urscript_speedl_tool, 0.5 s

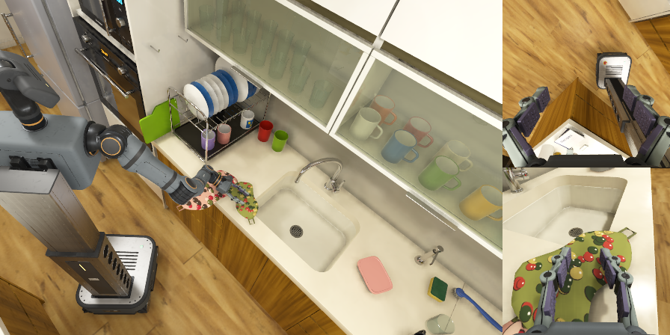R 147 1281 770, 86 38 -33, -38 7 -92, 48. L -912 942 987, 0 100 0, 100 0 2, 106. Camera 2213, 12 79 60, 99 -15 0

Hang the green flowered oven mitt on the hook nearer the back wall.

speedl(in_tool([-0.025, -0.056, -0.043, -0.01, 0.01, -0.12]), a=5) # right
rq_move(140) # right
speedl(in_tool([0.000, 0.000, 0.000, 0.00, 0.00, 0.00]), a=5) # left
rq_move(0) # left
